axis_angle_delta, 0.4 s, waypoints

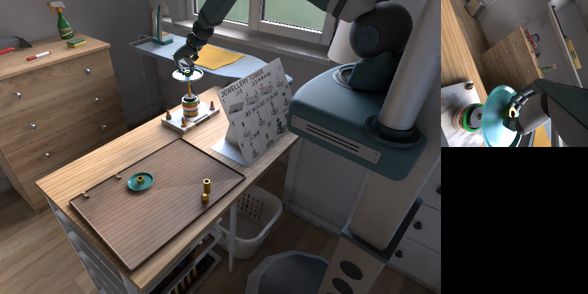R 769 -45 1051, 12 -31 -94, 93 35 0, 19, tips 15 30 124, 24 63 126, 7 64 125. Base. Camera -139 668 1534, 56 -56 -61, -71 -71 0

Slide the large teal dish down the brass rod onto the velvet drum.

position: 0.0 0.0 -5.2; gripper: 0.3; thumb: 0.0 0.9 -0.2; index: 0.0 -0.3 -0.1; middle: 0.0 -0.4 -0.2
base: 0.0 0.0 0.0
